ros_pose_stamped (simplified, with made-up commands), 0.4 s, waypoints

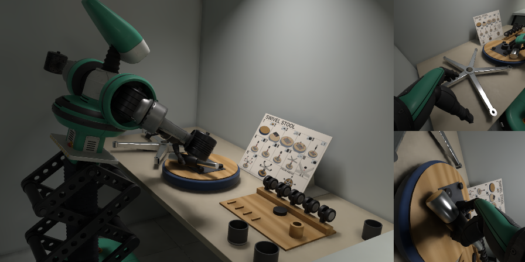R 442 -37 96, 20 -47 -86, 94 34 3, 41, tips 16 18 124, 24 73 125, 7 75 125, -10 41 57, -21 40 52. L 371 524 229, -15 -46 -88, -96 29 1, 96, tips 15 12 123, 21 -106 124, 4 -106 125, -12 -107 122, -28 -104 102. Base. Camera -478 -1505 761, 52 80 -29, 84 -53 5
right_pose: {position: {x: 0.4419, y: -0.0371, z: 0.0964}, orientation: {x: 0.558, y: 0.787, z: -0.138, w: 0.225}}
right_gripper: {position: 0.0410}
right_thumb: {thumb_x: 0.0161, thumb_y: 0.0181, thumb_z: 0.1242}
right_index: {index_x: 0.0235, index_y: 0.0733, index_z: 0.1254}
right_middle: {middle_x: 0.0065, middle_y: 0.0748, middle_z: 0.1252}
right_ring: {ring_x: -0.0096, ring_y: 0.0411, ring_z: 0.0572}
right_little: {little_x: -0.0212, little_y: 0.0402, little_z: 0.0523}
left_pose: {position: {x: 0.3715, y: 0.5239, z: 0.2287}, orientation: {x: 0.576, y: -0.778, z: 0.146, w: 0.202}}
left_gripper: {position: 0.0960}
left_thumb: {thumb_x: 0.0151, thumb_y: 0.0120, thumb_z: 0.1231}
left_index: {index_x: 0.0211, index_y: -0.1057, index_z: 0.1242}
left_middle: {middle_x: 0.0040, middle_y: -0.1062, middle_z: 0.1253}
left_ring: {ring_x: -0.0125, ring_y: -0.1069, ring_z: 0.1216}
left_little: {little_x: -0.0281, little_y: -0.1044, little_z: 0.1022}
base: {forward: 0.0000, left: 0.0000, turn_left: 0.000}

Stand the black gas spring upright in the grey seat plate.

right_pose: {position: {x: 0.4550, y: -0.0605, z: 0.1596}, orientation: {x: 0.547, y: 0.835, z: -0.043, w: 0.042}}
right_gripper: {position: 0.0259}
right_thumb: {thumb_x: 0.0194, thumb_y: 0.0681, thumb_z: 0.1022}
right_index: {index_x: 0.0207, index_y: 0.0464, index_z: 0.1164}
right_middle: {middle_x: 0.0053, middle_y: 0.0481, middle_z: 0.1142}
right_ring: {ring_x: -0.0100, ring_y: 0.0434, ring_z: 0.0553}
right_little: {little_x: -0.0211, little_y: 0.0408, little_z: 0.0510}
left_pose: {position: {x: 0.3710, y: 0.5239, z: 0.2291}, orientation: {x: 0.576, y: -0.779, z: 0.147, w: 0.202}}
base: {forward: 0.0001, left: 0.0000, turn_left: 0.000}
